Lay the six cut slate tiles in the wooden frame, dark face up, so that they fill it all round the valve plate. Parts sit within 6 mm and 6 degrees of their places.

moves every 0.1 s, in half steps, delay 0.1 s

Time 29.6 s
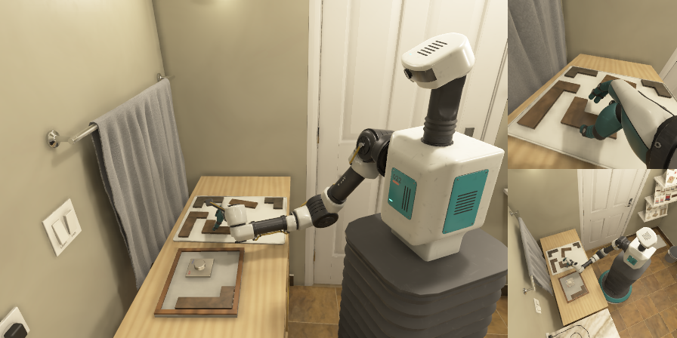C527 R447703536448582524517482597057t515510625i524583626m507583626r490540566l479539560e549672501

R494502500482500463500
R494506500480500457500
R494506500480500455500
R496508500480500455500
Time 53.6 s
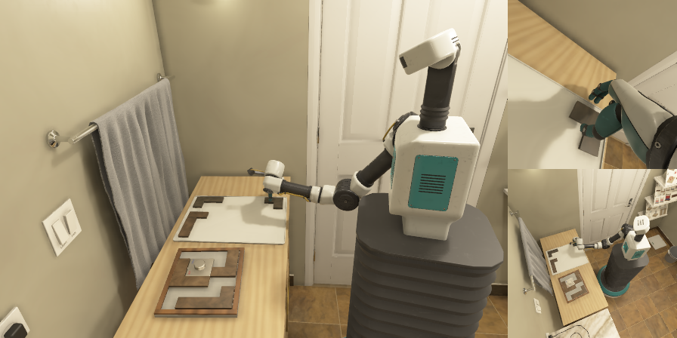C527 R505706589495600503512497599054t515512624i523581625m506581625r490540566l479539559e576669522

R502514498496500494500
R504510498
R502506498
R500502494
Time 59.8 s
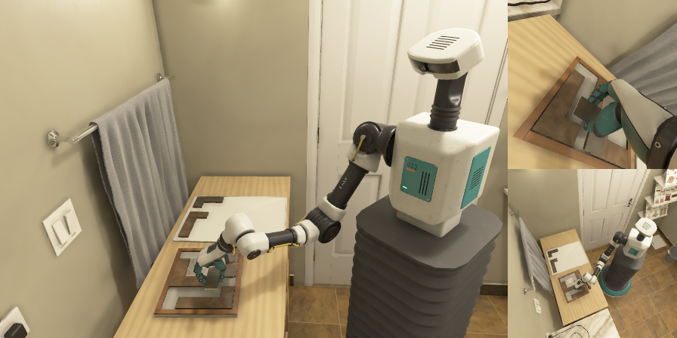C527 R452700453501600503400501506037t515521624i523573625m506574625r490542556l478542551e546674483

hold
hold
hold
hold
R504504500
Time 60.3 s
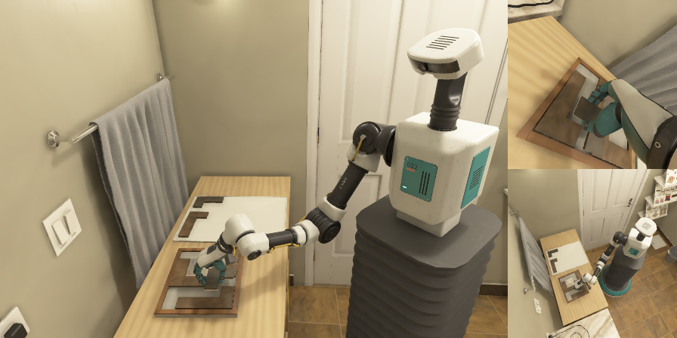C527 R452700452501600503400500506037t515521624i523573625m506574625r490542556l478542551e546674483

R504514504502502500500
R504526504t502536487r500501500
R502528502502502502500
R504520502
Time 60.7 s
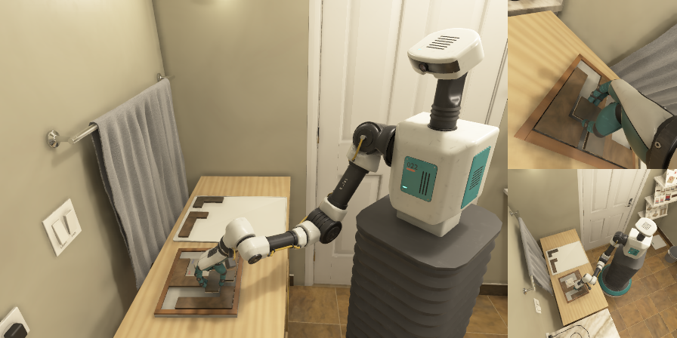C527 R452703453501600504400501507037t515521624i523573625m506574625r490542556l478542551e547674483

R504506502
R502498500
hold
hold
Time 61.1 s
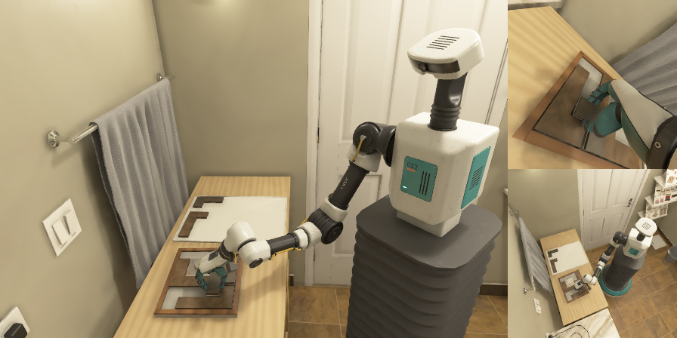C527 R452706453500600504400500508037t514521624i523573625m506574625r490543556l478542551e548675483

hold
R502498498500502500500t501519495i499490498m500490497
R502500498500504500500t500501500i500499500m500499500
Rt500498500i500502500m500502500
Rt500497500i500505500m500504500
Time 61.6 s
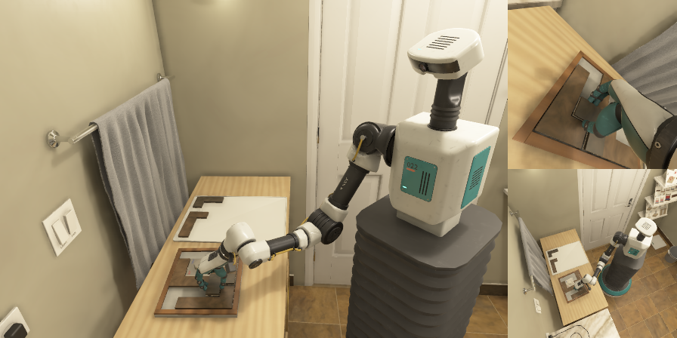C527 R452707453500600504400500509038t514521624i523573625m506574626r490543556l478542551e548675482

Rt500491500i500509500m500509500r500499502l500499501
Rt501492500i500507500m500506500r500500504l501498505
Rt501496500i500502500m500502500r500499504l500499503
Rr500497504l501498504
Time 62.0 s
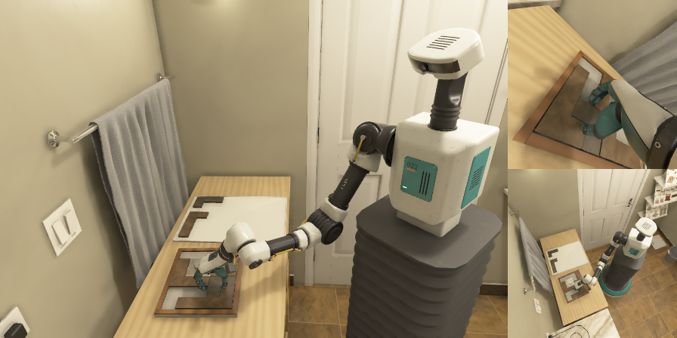C527 R452707453500600504400500509052t514514625i523580626m506581626r490542557l478541552e548675482

R504496500i500499500r500497504l501498503
R504486500
R502472500r500500502l500500502
R492456506500498506500r500500502
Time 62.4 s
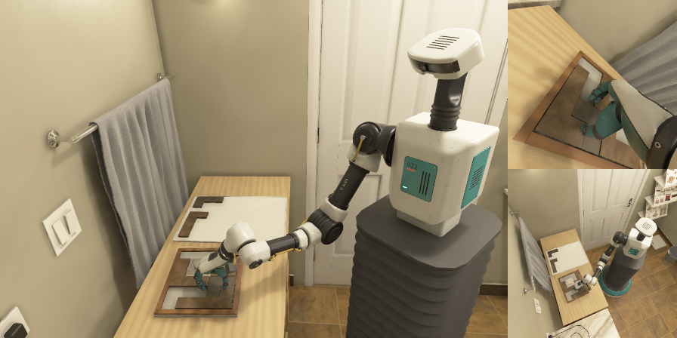C527 R452706453500600504400500509054t515512624i523581626m506581626r490539563l479538557e548675482

R483448517499494514500l500500501
R466454534495488526500r500500502l500500501
R450466546496484538500r500501501l500500501
R439482557496482548500
